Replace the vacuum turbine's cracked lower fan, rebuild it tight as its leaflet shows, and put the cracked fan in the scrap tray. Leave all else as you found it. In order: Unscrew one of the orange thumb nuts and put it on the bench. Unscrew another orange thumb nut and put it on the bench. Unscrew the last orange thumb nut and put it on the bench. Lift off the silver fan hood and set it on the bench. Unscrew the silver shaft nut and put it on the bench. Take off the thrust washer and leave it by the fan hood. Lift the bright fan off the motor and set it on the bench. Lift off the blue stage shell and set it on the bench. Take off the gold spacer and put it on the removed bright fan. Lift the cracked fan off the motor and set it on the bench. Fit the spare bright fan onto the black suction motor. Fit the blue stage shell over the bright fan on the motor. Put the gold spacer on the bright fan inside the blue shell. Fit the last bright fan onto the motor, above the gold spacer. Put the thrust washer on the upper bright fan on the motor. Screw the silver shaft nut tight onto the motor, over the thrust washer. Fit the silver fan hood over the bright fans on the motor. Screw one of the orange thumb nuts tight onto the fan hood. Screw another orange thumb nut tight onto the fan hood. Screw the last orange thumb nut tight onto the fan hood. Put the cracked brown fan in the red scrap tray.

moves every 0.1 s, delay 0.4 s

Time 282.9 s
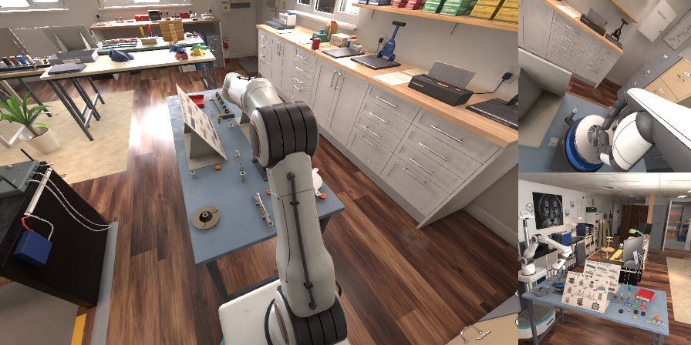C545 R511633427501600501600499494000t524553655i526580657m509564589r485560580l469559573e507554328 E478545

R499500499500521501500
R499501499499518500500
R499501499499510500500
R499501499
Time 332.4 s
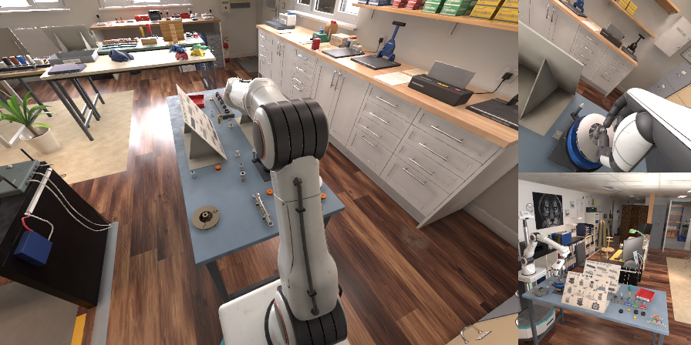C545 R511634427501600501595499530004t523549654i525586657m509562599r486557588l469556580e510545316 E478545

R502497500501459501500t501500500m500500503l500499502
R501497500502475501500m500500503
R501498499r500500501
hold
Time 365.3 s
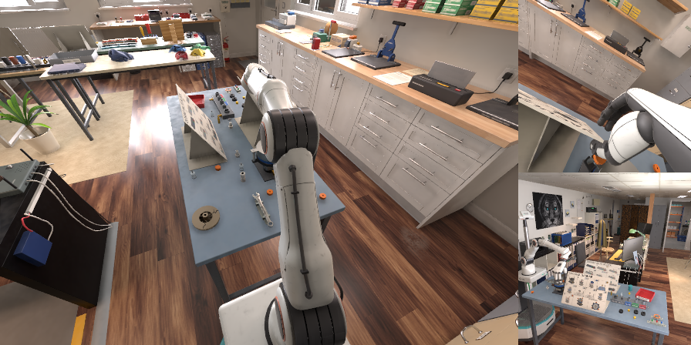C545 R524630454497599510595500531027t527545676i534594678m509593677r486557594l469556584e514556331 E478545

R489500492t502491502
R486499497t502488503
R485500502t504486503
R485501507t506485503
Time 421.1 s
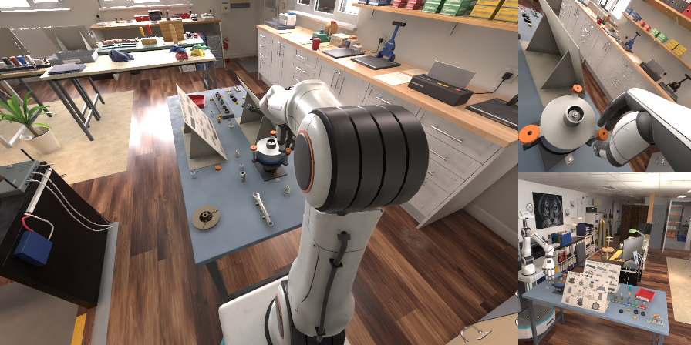C545 R527631415500600500560500580033t520539677i534592678m509595678r486558586l469556578e522534288 E478545

R499498512r500500503l500500503
R498499514t500508499r500500503
R503499514t501510498
R509499511t500512498r500499502l501500501
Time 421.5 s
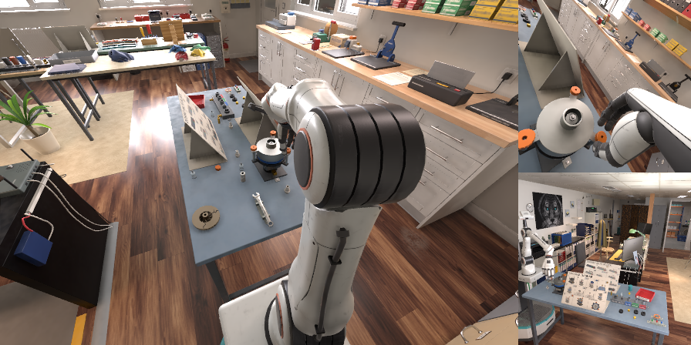C545 R529630418500600500560500580038t522534678i534593678m509594678r486558590l469556582e522535291 E478545

R514499508t498514497
R516500503t495513498
R516500497500500500500t492508498
R514499491t490504499
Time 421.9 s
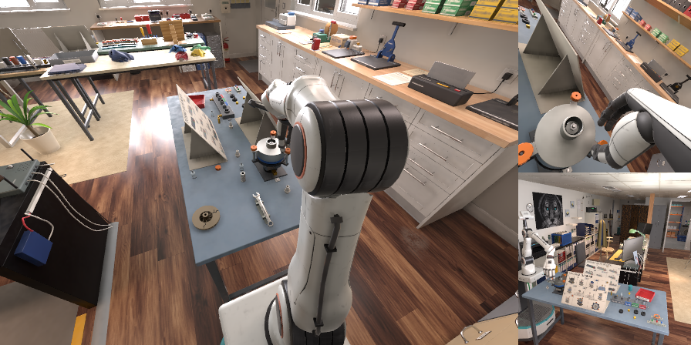C545 R529630423500600500560501580040t525532678i534593678m509594678r486558593l469556584e522536296 E478545

R510499487t494498500
R503500486t499495501
R498499486t501493502
R493499488t503492502
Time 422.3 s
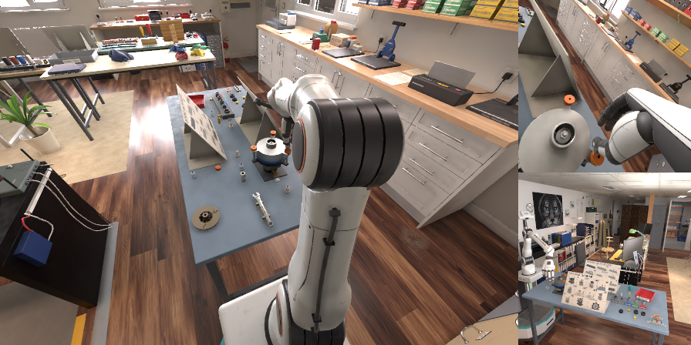C545 R534630424499600499560501580025t522548675i534593678m509594678r486557594l470556585e523536295 E478545

R488500491t503490502
R485500496t505489502
R483500501t507488503
R485501507t511491502
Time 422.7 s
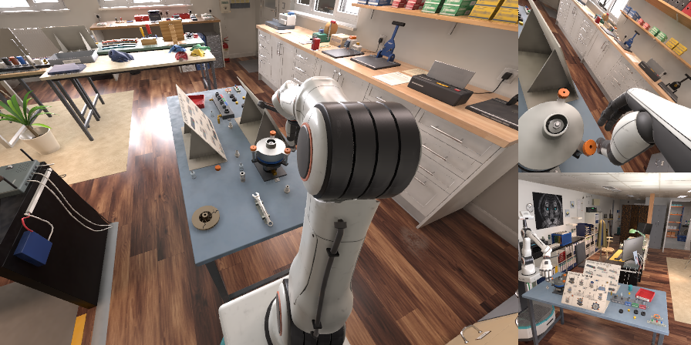C545 R535630419500600500560500580025t518547675i534593678m509594678r486557594l470556585e523534290 E478545

R489501512t512498501
R496500514t508503500
R502500514t504506500
R508499511t501506499
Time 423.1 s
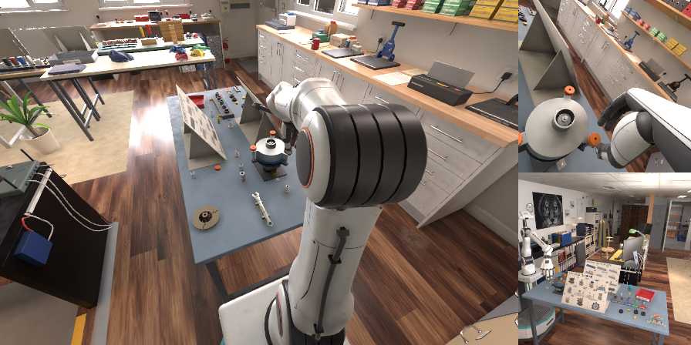C545 R530630418500600500560500580039t517533677i534593678m509594678r486557594l470556585e522535291 E478545

R512499507t498507499
R514499502t496506499
R514499497t494505499
R514499491t490506499
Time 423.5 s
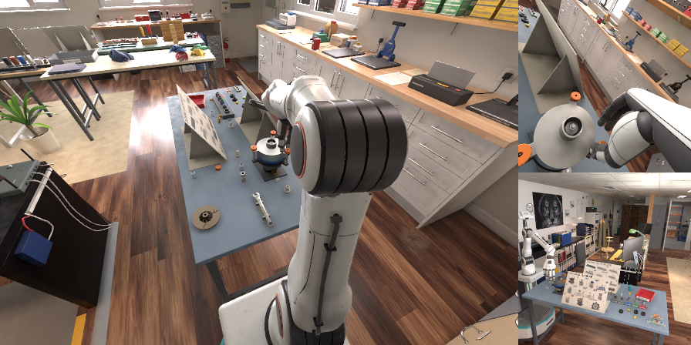C545 R529630423500600499560501580039t528533678i534593678m509594678r486557594l470556585e522536296 E478545

R511499486t487502499
R504499484t487496500
R498501484t490492501
R492501486t493489502
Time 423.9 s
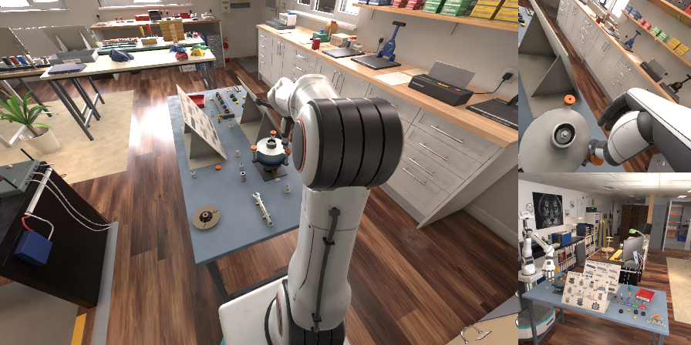C545 R534630424499600500561501580029t533543676i534593678m509594678r486557594l470556585e523536296 E478545

R488500490t498489502
R486500495t502491502
R485500501t505492502
R487500506t508495502
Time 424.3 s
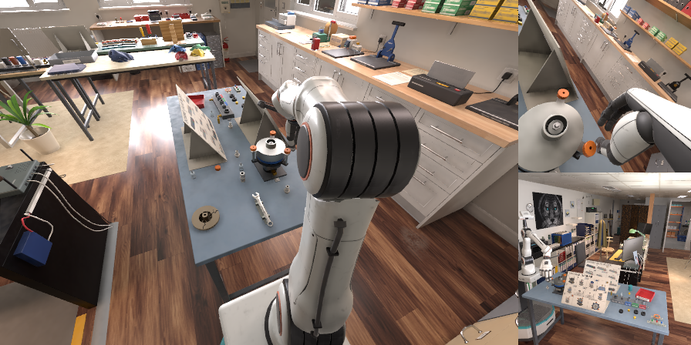C545 R535630419500600500560500580026t516546675i534593678m509594678r486557594l470556585e523534291 E478545

R490500510t510500501
R496500513t510504500
R502499514t508508499
R507499512t505511498
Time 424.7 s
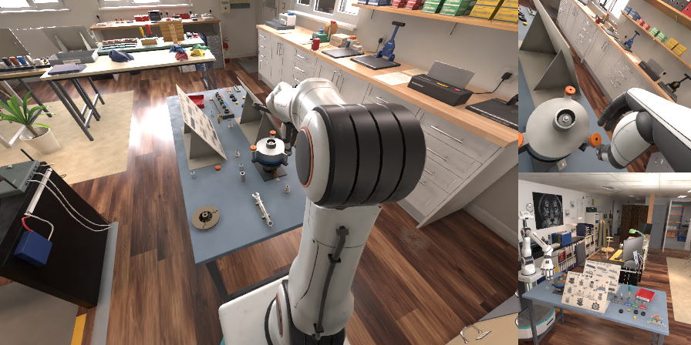C545 R530630418500600500560500580039t513533677i534593678m509594678r486557594l470556585e522535291 E478545

R512499509t502513498
R515499503t498513498
R515499497t495509498
R514499491t491507499
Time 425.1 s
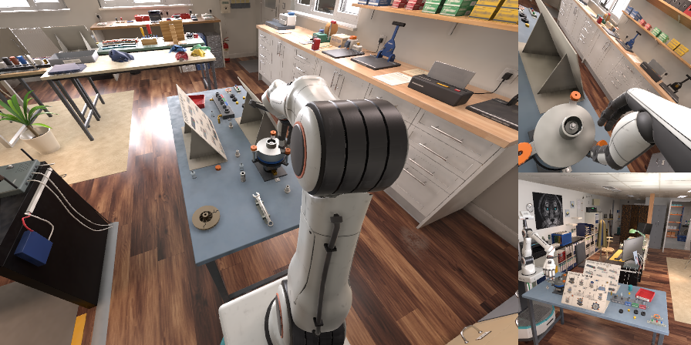C545 R529630423500600499560501580043t525529678i534593678m509594678r486557594l470556585e522536296 E478545

R510499487t489501500
R503500485t493497501
R498500485t494494501
R493500486t496490502
